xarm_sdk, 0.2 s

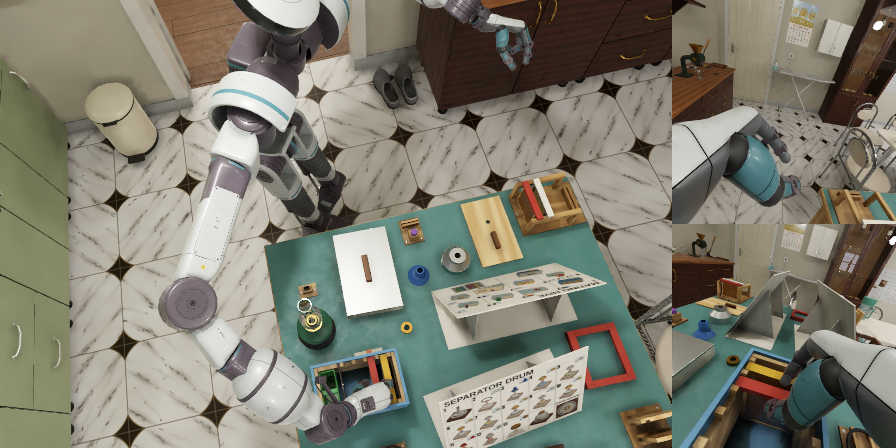R 493 -679 126, -5 32 -95, 88 46 11, 9, tips 32 35 153, 25 86 155, 8 43 95. L 620 372 340, 50 -49 -71, -71 -70 -2, 6, tips 29 -36 154, 30 -81 155, 7 -43 95. Base. Camera 538 -828 1661, -19 35 -92, 94 33 -7
right.set_servo_cartesian([493.1, -678.5, 126.0, 173.4, -17.9, 119.6])
right.set_gripper_position(65)
right.move_thumb(32.4, 35.0, 153.5)
right.move_index(25.1, 85.7, 154.7)
right.move_middle(7.7, 43.3, 94.9)
left.set_servo_cartesian([620.3, 371.6, 340.2, -178.3, -44.5, -46.5])
left.set_gripper_position(41)
left.move_thumb(29.4, -35.8, 153.6)
left.move_index(29.6, -80.8, 155.0)
left.move_middle(7.5, -43.0, 95.4)
base.move(0.0, 0.0, 0.0)

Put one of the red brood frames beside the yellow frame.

right.set_servo_cartesian([493.2, -675.9, 149.3, 173.4, -17.9, 119.5])
right.set_gripper_position(81)
right.move_thumb(32.2, 35.1, 153.6)
right.move_index(24.1, 91.2, 154.6)
right.move_middle(7.8, 42.8, 95.1)
left.set_servo_cartesian([620.7, 371.5, 340.2, -178.3, -44.5, -46.5])
left.move_thumb(29.8, -35.9, 153.5)
left.move_middle(7.5, -42.6, 96.1)
base.move(0.0, 0.1, 0.0)
